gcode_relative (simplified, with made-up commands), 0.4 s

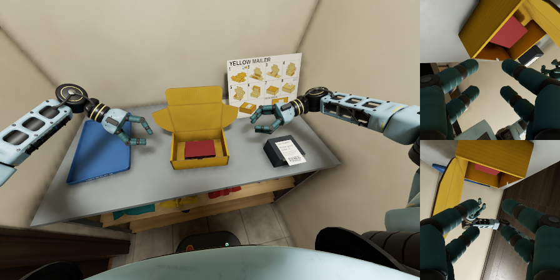R 495 -228 997, -6 92 -39, -95 -18 -26, 25, tips 18 -21 131, 19 21 131, -19 21 131, -19 -21 131. L 479 194 994, -16 -73 -67, 64 -59 50, 25, tips 19 21 131, 19 -21 131, -19 -21 131, -19 21 131. Base. Head -6 52. Camera 129 -8 1392, 61 -6 -79, -10 -99 0

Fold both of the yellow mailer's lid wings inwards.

T1 G91 G1 X23.1 Y13.3 Z-0.4 A10.3 B9.9 C-11.3 S25.4
T2 G91 G1 X23.6 Y9.0 Z2.3 A-13.9 B21.6 C17.3 S25.9
